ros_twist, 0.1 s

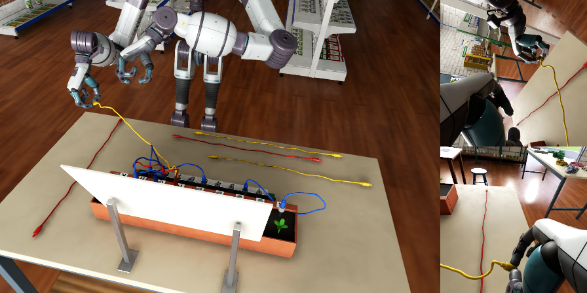R 640 -262 116, 3 37 -93, 89 -43 -14, 0, tips 24 44 133, 30 69 136, 9 56 79. L 677 -42 270, 61 17 -77, -26 96 0, 12, tips 24 -35 133, 26 -81 135, 9 -54 93. Base. Camera 1587 445 861, -74 -13 -66, -21 98 4

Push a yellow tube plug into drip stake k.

right_twist: {linear: {x: 0.027, y: 0.032, z: 0.034}, angular: {x: 0.64, y: -0.12, z: 0.23}}
right_gripper: {position: 0.000}
right_thumb: {thumb_x: 0.000, thumb_y: 0.000, thumb_z: 0.000}
right_index: {index_x: 0.000, index_y: 0.000, index_z: 0.000}
right_middle: {middle_x: 0.000, middle_y: 0.000, middle_z: 0.000}
left_twist: {linear: {x: -0.017, y: -0.118, z: 0.041}, angular: {x: 0.00, y: 0.00, z: 0.00}}
left_gripper: {position: 0.012}
left_thumb: {thumb_x: 0.000, thumb_y: 0.000, thumb_z: 0.000}
left_index: {index_x: 0.000, index_y: 0.000, index_z: 0.000}
left_middle: {middle_x: 0.000, middle_y: 0.000, middle_z: 0.000}
cmd_vel: {linear: {x: 0.000, y: 0.000}, angular: {z: 0.00}}
